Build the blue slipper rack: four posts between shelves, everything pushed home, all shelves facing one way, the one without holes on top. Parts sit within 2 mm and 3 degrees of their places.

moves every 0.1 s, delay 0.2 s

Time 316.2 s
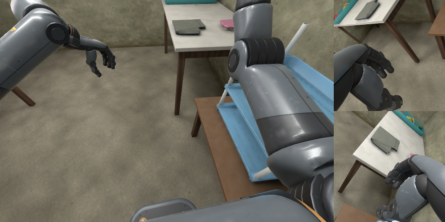C548 R559517407500600500502500600046t516515624i526578625m506578625r487540567e549537328 L439569369501600500453501412046t517485623i526422624m506422625r485421621e384555277 E490550

B439501486
B441501487
B443501488
B446501488
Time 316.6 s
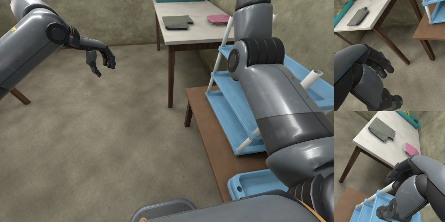C548 R559517407500600500502500600046t516515624i526578625m506578625r487540567e549537328 L439569369501600500453501412046t517485623i526422624m506422625r485421621e384555277 E490550

B449501488
B452501489
B454501491
B457501492
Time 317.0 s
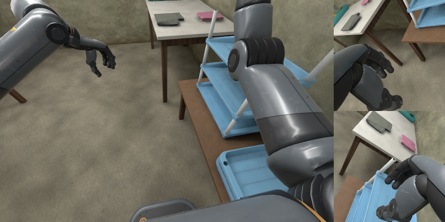C548 R559517407500600500502500600046t516515624i526578625m506578625r487540567e549537328 L439569369501600500453501412046t517485623i526422624m506422625r485421621e384555277 E490550

B461501492
B464501493
B467500494
B471500495
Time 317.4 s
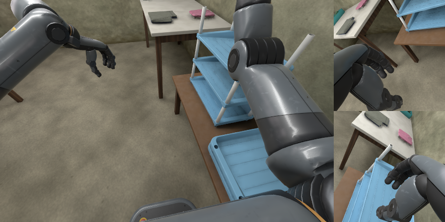C548 R559517407500600501502499600046t516515624i526578625m506578625r487540567e549537328 L439569369501600500453501412046t517485623i526422624m506422625r485421621e385555277 E490550

B474500495
B478500495
B481500496
B485500496
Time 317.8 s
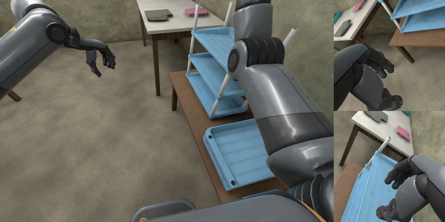C548 R559517407500600501502499600046t516515624i526578625m506578625r487540567e549537328 L439569369501600500453501412046t517485623i526422624m506422625r485421621e384555277 E490550

B489500496
B493500497
hold
hold
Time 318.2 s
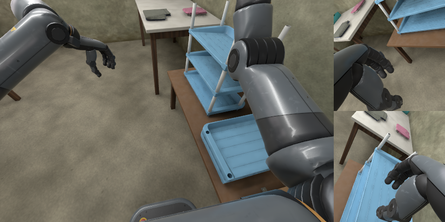C548 R559517407500600501502499600046t516515624i526578625m506578625r487540567e549537328 L439569369501600500453501412046t517485623i526422624m506422625r485421621e384555277 E490550

hold
hold
hold
hold
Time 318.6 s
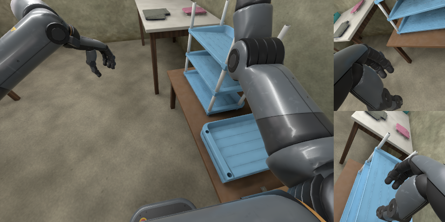C548 R559517407500600500502500600046t516515624i526578625m506578625r487540567e549537327 L439569369501600500453500412046t517485623i526422624m506422625r485421621e385555276 E490550

hold
hold
R509500487500496500500 L509501504500501500500
R517499475501492500500e503512502 L517502507500502500500
R520499475501492500500e479502499 L518503506500503500500
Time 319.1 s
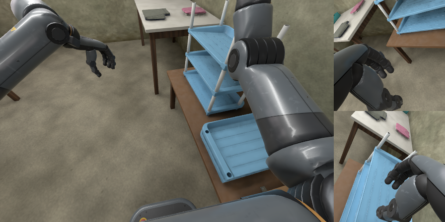C548 R559517406500600500502500600046t516515624i526578625m506578625r487540567e550538328 L439569369501600500453501412046t517485623i526422624m506422625r485421621e385555278 E490550

R516503479499493500500e465490497 L514504505
R510504481498493499500e470486496 L510505505500502500500
R510502482499493499500e477486495 L510505505
R514503480500493499500e479483495 L513506505500502500500
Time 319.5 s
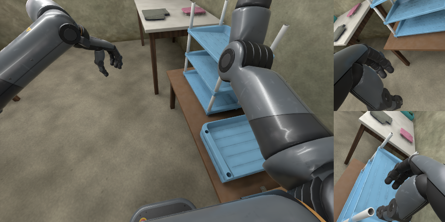C548 R566518397499600501490499599046t516515624i526578625m506578625r487540567e540537327 L446570372501600500450500413046t517485623i526422624m506422625r485421621e389556282 E490550

R522506471499490499500e478476492 L519512507501503500500
R527509461499486499500e478467488 L523521509501504500500
R529514458499485499500e483466487 L525528508500505500500
R531519461499488499500e491472489 L527530507500506500500
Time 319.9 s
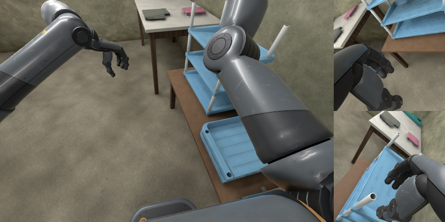C548 R574520386500600501477499597046t516515624i526578625m506578625r487540567e530527323 L453575375501600500447501415046t517485623i526422624m506422625r485421621e393559286 E490550

R533527470499499499500e494483493 L533524504501507500500
R534535478499510500500e493492495 L538515500501508500500
R534539482499516500500e492495495 L541510497500508500500
R534540483499518499500e497501499 L542509497500508500500
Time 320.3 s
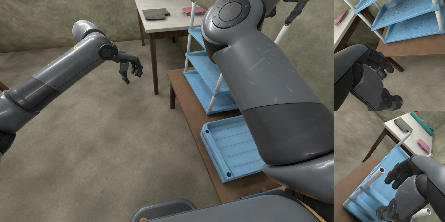C548 R587530371499600501468499595046t516515624i526578625m506578625r487540567e527519320 L466586378501600500439500421046t517485623i526422624m506422625r485421621e399563291 E490550

R534540485499518499500e501512504 L541510496500508500500
R534541487500518499500e505519508 L540511495500508500500
R534541488500519499500e508522509 L540512495501508500500
R534541488500519499500e508521508 L539514495501508500500
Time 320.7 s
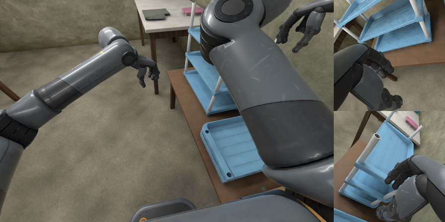C548 R602547364499600501493499600046t516515624i526578625m506578625r487540567e527523321 L484590376500600500430500429046t517485623i526422624m506422625r485421621e408565296 E490550

R534541489500518500500 L538515493500508500500
R533541491500518500500 L537515493500508499500
R534542492500518500500 L537516492500508499500
R533542493500518499500 L536518492500507500500
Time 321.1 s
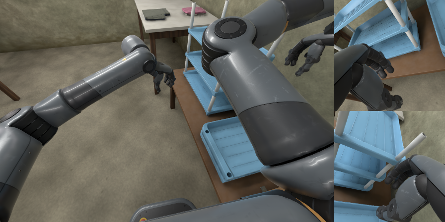C548 R616565359499600501521499598046t516515624i526578625m506578625r487540567e531532324 L501596373500600500422500438046t517485623i526422624m506422625r485421621e418567300 E490550

R532542494500518499500 L535519491501507500500
R532542495500519500500e514523505 L534520491501507500500
R533542496500519500500e515521503 L533521490500507500500
R532542498500518499500e516524502 L533522490500507500500
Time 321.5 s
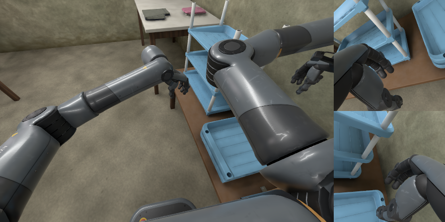C548 R631584356500600500547500588046t516515624i526578625m506578625r487540567e538543327 L517604370500600500415501447046t517485623i526422624m506422625r485421621e428570302 E490550

R532542499500518499500e516531500 L532523489500507500500e521506501
R531543500500518500500 L530524488500507500500
R531542502500518499500 L529524488501507499500
R531544503500518499500 L529527486500507499500
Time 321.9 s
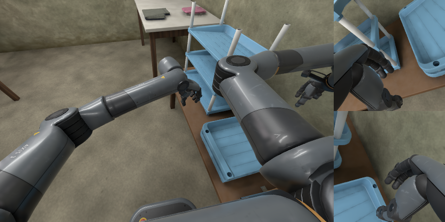C548 R645602355500600500569500572046t516515624i526578625m506578625r487540567e545554327 L531614365500600500410500457046t517485623i526422624m506422625r485421621e438572303 E490550

R531543504501518499500 L528527486500507500500
R531544505501518500500 L527529486500507500500
R531544507500518500500 L526530485500506500500
R530543508500518499500 L526529485501506500500e522502496
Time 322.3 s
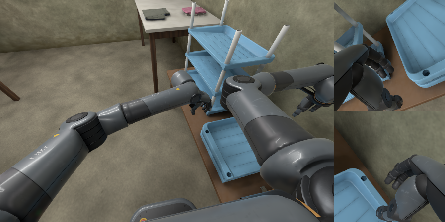C548 R659621356500600500586500551046t516515624i526578625m506578625r487540567e556566324 L543626359500600500406500466046t517485623i526422624m506422625r485421621e448576301 E490550

R526538508501516499500 L522526487501505500500e518494500
R520530506501512499500 L516521490500504500500e515490502
R511516504500507499500 L508512494e509493501
L502503498
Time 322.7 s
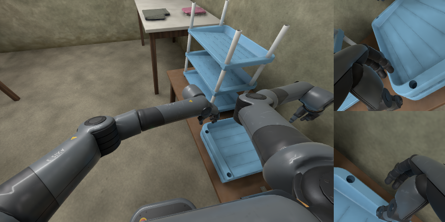C548 R671639359499600500596500528046t516515624i526578625m506578625r487540567e568577318 L554638353500600500403500474046t517485623i526422624m506422625r485421621e456575301 E490550

R499499501
hold
hold
hold
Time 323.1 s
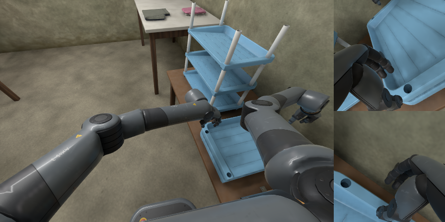C548 R673641360500600500597500524046t516515624i526578625m506578625r487540567e570578318 L555640352500600500403500476046t517485623i526422624m506422625r485421621e458575301 E490550

R500503500 L503502487e493496503
R500506500 L507506471e490497504
R500509499500501500500 L509509459500501500500e489503501
R500511499 L511510454
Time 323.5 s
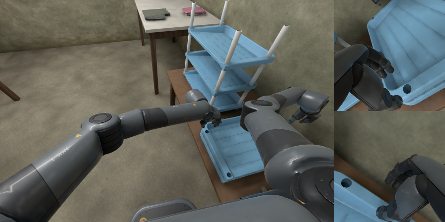C548 R673642360500600500597500524046t516515624i526578625m506578625r487540567e570578317 L556640348500600500403500476046t517485623i526422624m506422625r485421621e455573302 E490550

R500515499 L510515455
R500520499501501500500 L509520462
R500524499 L505524477
R500525500 L502525491e506506496
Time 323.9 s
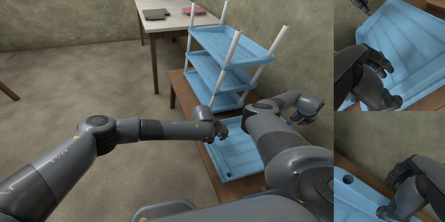C548 R673648360500600500597500523046t516515624i526578625m506578625r487540567e572582315 L561646330500600500403500476046t517485623i526422624m506422625r485421621e453579299 E490550

R500516500 L500516499
L500505501
Rt501501500
Rt501504500i500497500m500497500 Lt500498500i500502500m500503499r500503500
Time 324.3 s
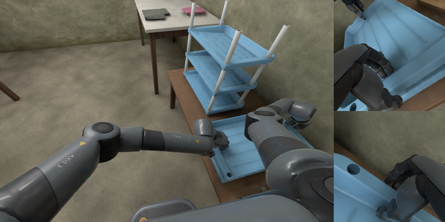C548 R673656359500600501597500522047t516515624i526578625m506578625r487540567e574585312 L562654326500600500403500476046t517485623i526422624m506422625r485421621e454581298 E490550

Rt500506500i500495500m500495500 Lt500495500i500505500m500505499r500505500
Rm500495500 Lm500505500r500505500
Rt500499500i500495500m500495500 Lt500496500i500501500m500504500r500506500
Ri500495500m500495500 Lt500497500i500499500m500499500r501506500
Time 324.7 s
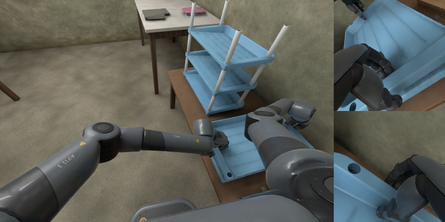C548 R673656359500600501597500522040t517518624i526574625m506575625r487540567e574585312 L562654326500600500403500476041t517482623i526425625m506425624r485425621e454581298 E490550

Ri500495500m500495500 Lt500497500r500501500
Ri500495500m500495500 Lt500497500
Ri500495500m500495500 Lt500496500
Ri500495500m500495500
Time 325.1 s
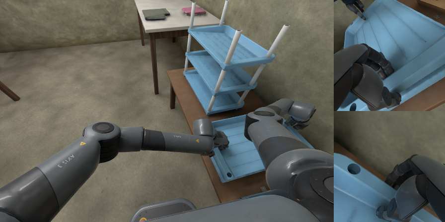C548 R673656359500600501597500522037t517515624i525568625m506569625r487540567e574585312 L562654326500600500403500476037t517479623i526424625m506425624r485428622e454581298 E490550

Rt501512498i500496499m500496498 Lt501491498i500505499m500503499r500503499
Rt503534491i499487495m500487494r500500498 Lt503471491i499517497m500509498r500505499
Rt506551479i498477490m500478488r500500497 Lt506455478i498527492m500514496r501508498
Rt507554475i498474489m500475487r500500497 Lt507452474i498528490m500514495r501509498
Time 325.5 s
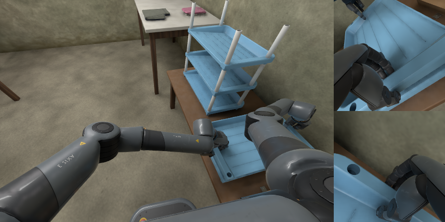C548 R673656359500600501597499522032t517518624i525566625m506566625r487540566e574585312 L562654326500600500403500476032t517475623i526427624m506426624r485428621e454581298 E490550

Rt507554474i498472488m500473486r500500497 Lt507451473i498530489m500516495
Rr500500497
Rr500500497
Rr500500497
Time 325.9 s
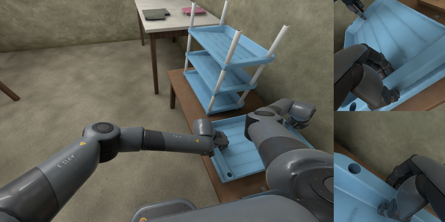C548 R673656359500600501597500522030t516519623i525566624m506566625r487540562e574585312 L562654326501600500403501476030t517474623i526427624m506427624r485428621e454581298 E490550

hold
Ri498471488r500501497
hold
hold
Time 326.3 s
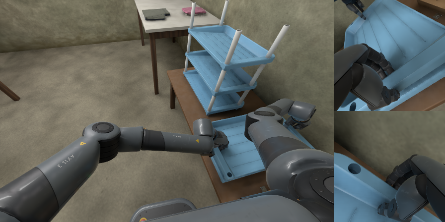C548 R673656359500600501598500522030t516520623i525566625m506566625r487540559e574585312 L562654326500600500403500476030t517474623i526427624m506427624r485428621e454581298 E490550

R500490500t508553474r500501499 L500490500
R500478500e493488510 L500478500
R500463500 L499465500
R498455498 L497458501500501500500
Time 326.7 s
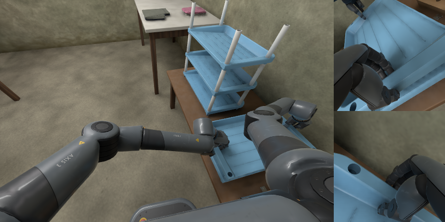C548 R673652359500600501598500522030t516520623i525566625m506566625r487542557e572583314 L562650326500600500403500476030t517474623i526427624m506427624r485428621e453579299 E490550

R492454495500503499500 L489458507500503499500
R485458491499506499500 L479463514500506499500
R476466489499508499500e465488511 L469470520500508499500
R469472488500509500500e462489509 L462474523500509500500
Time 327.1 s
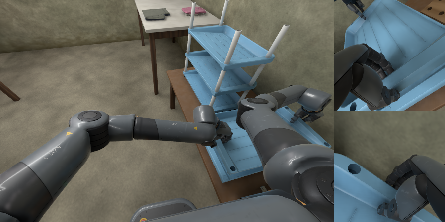C548 R669634357501600501598499518030t516519623i525566625m506566625r487542557e563576320 L557633329501600500402501481030t517474623i526427624m506427624r485428621e446571304 E490550

R465474489500508500500e460491506 L460474522500508500500
R465472490499507500500e461490503 L461471520500507500500
R465468492499506500500 L462467517500506500500
R466464495499505500500 L464463514500505500500
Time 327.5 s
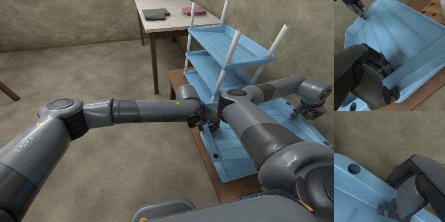C548 R656622353502600501600498506030t516519623i525566625m506566625r487542557e547571323 L541621338502600501400502493030t516474623i526427624m506427624r485428621e433563305 E490550

R467461497499503501500 L466461511499504500500
R469460497500502501500 L468460509e477479497
R470458499500502500500 L470458507500502500500
R471457500e474475498 L471456505
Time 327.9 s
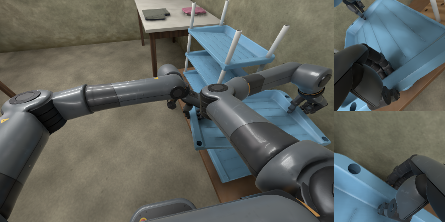C548 R642606351501600501600499500030t516519623i525566625m506566625r487542557e533565322 L526605344502600500400502499030t516474623i526427624m506427624r485428621e421555304 E490550

R473456501e474460499 L472455504
R474454501e477450498 L474454503
R474454501e477450494 L475453502e490489496
R476455502e480453490 L476454502e486482494
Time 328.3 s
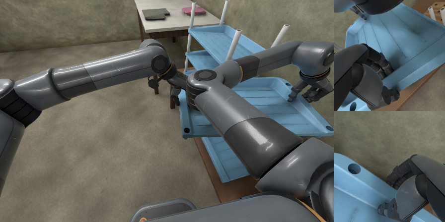C548 R631589351502600501600498499030t516519623i525566625m506566625r487542557e524555322 L515589345502600501400502500030t516474623i526427624m506427624r485428621e414549302 E490550

R479461502e484465490 L479461502e490478494
R483468501e488483492 L483467501
R491482501e494494496 L491481501
hold
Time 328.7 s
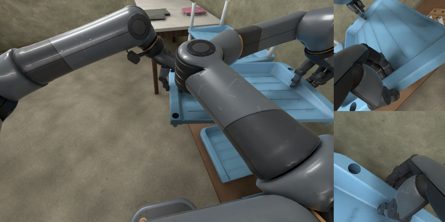C548 R621570352502600501600498499030t516520623i525566625m506566625r487542557e514535318 L504569346502600501400502500030t516474623i526427624m506427624r485428621e408540299 E490550

hold
hold
L500499499
R499496499 L500496499
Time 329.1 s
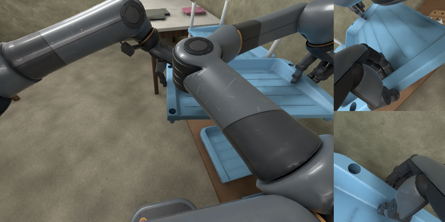C548 R620569352501600500600499499030t516520623i525566625m506566625r487542557e514535317 L504568346502600501400502500030t516474623i526427624m506427624r485428621e407539298 E490550

R499490500e500492500 L500491500t509452473r501510497e500492500
R500484500e500484500 L500484500e500485500
R500479499e500480500 L500479499e500480500
R500475499e500479500 L500475499e501479500
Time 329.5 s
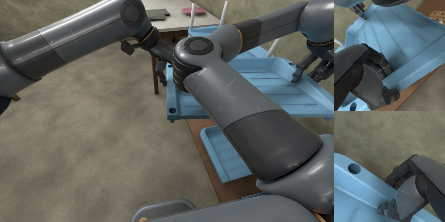C548 R620568352501600500600499499030t516520623i525566625m506566625r487542557e514534317 L504568346502600501400502500030t517474623i526427624m506427624r485428621e407539298 E490550

R500476499e500480500 L500476500e501479500
R500481500e500482500 L500481500e500482500
R499482500e500482500 L500482500e500482500
R499482500e500482500 L500482500e500482500
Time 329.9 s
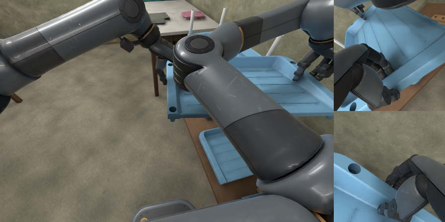C548 R620566352501600500600499499030t516519623i525566625m506566625r487542557e514534317 L504566346502600501400502500030t517474623i526427624m506427624r485428621e408538299 E490550

R499482499e500482500 L500482500e500482500
R500481499e500481500 L500480500e500481500
R500480499e500481500 L500480500e500481500
R500481500e500482500 L500481500e500481500
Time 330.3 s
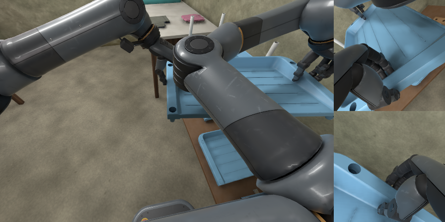C548 R620566352501600500600499499030t516520623i525566625m506566625r487542557e514534317 L504566346502600501400502500030t517474623i526427624m506427624r485428621e408538299 E490550

R499482500e500483500 L500483500e500482500
R499483500e500483500 L500483500e499483500
R500481499e500480500 L500480500e499481500
R500478499e500477500 L500477499e500478500
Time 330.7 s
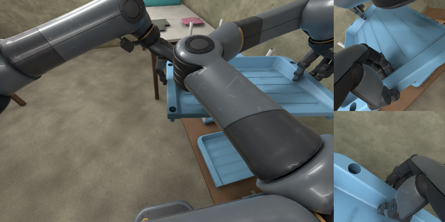C548 R620567352501600500600499499030t516520623i525566625m506566625r487542557e514534317 L504566346502600501400502500030t517474623i526427624m506427624r485428621e408538299 E490550

R500477499e500477500 L500477499e500477500
R500477499e500478500 L500478499e500478500
R499480499e500480500 L500481500e499479500
R499485500e499482500 L500485500e499482499
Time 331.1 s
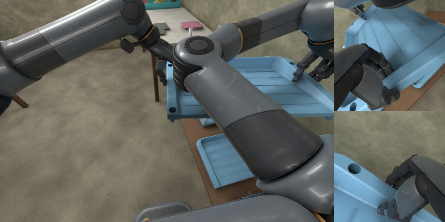C548 R620567352501600500600499499030t516519623i525566625m506566625r487542557e514534317 L504566346502600501400502500030t517474623i526427624m506427624r485428621e408539299 E490550

R500492500e499489500 L500491500e499489499
hold
hold
hold
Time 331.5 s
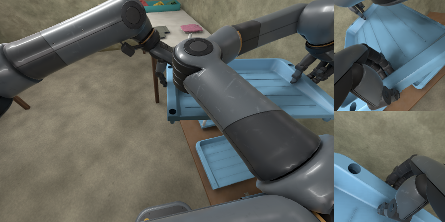C548 R620569352501600500600499499030t516519623i525566625m506566625r487542557e514535317 L504568346502600501400502500030t517474623i526427624m506427624r485428621e407539299 E490550

Rt509553474i498470486r500501499
hold
Re501505501
Re502518503
Re505527504 Le500499500
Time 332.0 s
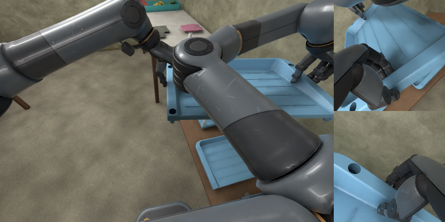C548 R620568352501600500600499499030t517519623i525566625m506566625r486543556e514535317 L504568346502600501400502500030t517474623i526427624m506427624r485428621e408539299 E490550

Re507530504 Le500500500
Re509531504
Re509526503 L500499499
R499500499 L500500499500499500500
